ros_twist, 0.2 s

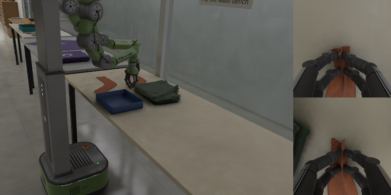R 453 -62 818, 0 0 -100, -48 87 0, 0, tips 19 -7 146, 18 9 147, -18 8 147, -18 -8 147. L 622 186 818, 0 -1 -100, 99 -10 0, 0, tips 18 4 147, 18 -12 147, -18 -7 147, -18 9 147. Base. Camera -483 -1622 1459, 53 76 -38, 83 -55 6

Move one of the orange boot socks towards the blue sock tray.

right_twist: {linear: {x: 0.001, y: 0.002, z: 0.047}, angular: {x: 0.00, y: 0.00, z: 0.00}}
right_gripper: {position: 0.000}
right_thumb: {thumb_x: 0.000, thumb_y: 0.000, thumb_z: 0.000}
right_index: {index_x: 0.000, index_y: 0.000, index_z: 0.000}
right_middle: {middle_x: 0.000, middle_y: 0.000, middle_z: 0.000}
right_ring: {ring_x: 0.000, ring_y: 0.000, ring_z: 0.000}
left_twist: {linear: {x: -0.001, y: 0.000, z: 0.046}, angular: {x: 0.00, y: 0.00, z: 0.00}}
left_gripper: {position: 0.000}
left_thumb: {thumb_x: 0.000, thumb_y: 0.000, thumb_z: 0.000}
left_index: {index_x: 0.000, index_y: 0.000, index_z: 0.000}
left_middle: {middle_x: 0.000, middle_y: 0.000, middle_z: 0.000}
left_ring: {ring_x: 0.000, ring_y: 0.000, ring_z: 0.000}
cmd_vel: {linear: {x: 0.000, y: 0.000}, angular: {z: 0.00}}
